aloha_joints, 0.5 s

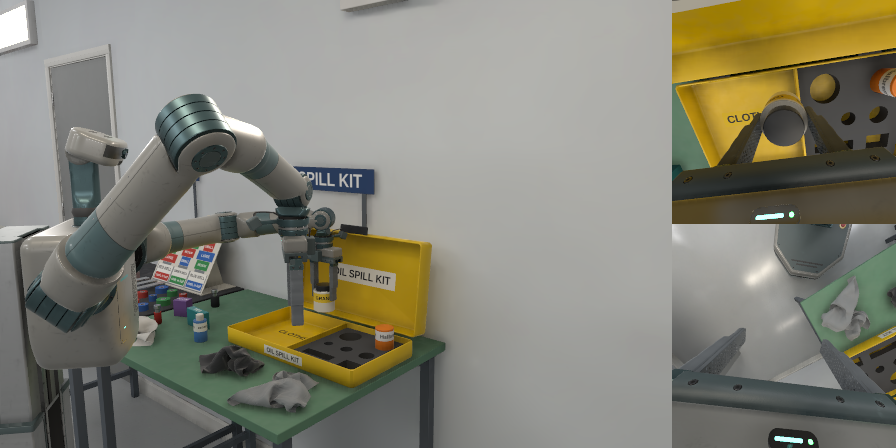R joints 140 26 -128 114 -51 66 -116, 505 -133 323, 0 0 -100, 0 100 0, 128. L joints 85 60 -80 81 87 -96 61, 641 505 162, -1 0 -100, 64 -77 0, 70. Torso joints 733. Base. Camera 436 -1297 697, 14 98 -16, 99 -14 -1
[1.487, 1.044, -1.393, 1.416, 1.514, -1.670, 1.065, 0.55, 2.451, 0.461, -2.243, 1.996, -0.894, 1.157, -2.026, 1.00, 0.733, 0.000, 0.000, 0.000]

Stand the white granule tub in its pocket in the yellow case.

[1.479, 0.824, -1.388, 1.218, 1.471, -1.653, 1.083, 0.51, 2.452, 0.460, -2.242, 1.998, -0.893, 1.157, -2.024, 1.00, 0.733, 0.000, 0.000, 0.000]
